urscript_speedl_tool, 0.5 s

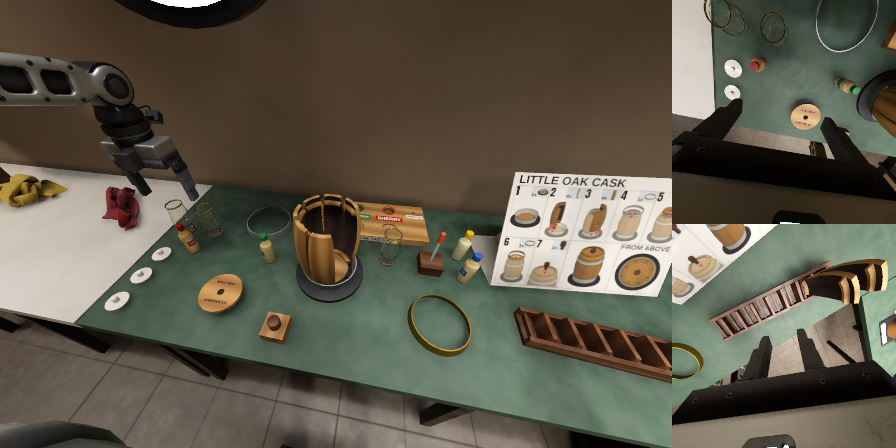R 604 286 163, 18 98 -9, 88 -20 -42, 36. L -376 294 414, 0 100 0, 99 0 -16, 110. Base. Camera 547, 0 69 73, 100 0 0

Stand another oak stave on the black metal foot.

speedl(in_tool([0.042, 0.206, 0.060, 0.00, 0.05, -0.31]), a=5) # right
rq_move(171) # right
speedl(in_tool([0.000, 0.000, 0.000, 0.00, 0.00, 0.00]), a=5) # left
rq_move(0) # left
set_base([0.000, 0.000, 0.000])
